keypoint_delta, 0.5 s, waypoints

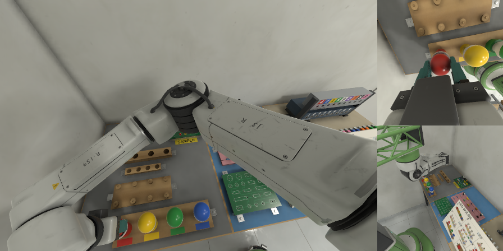R -223 506 23, -2 99 14, 99 0 16, 49. Base. Camera 616, 0 77 64, 100 0 0

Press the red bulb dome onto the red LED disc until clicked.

R500522499510500502492500500 B500500500
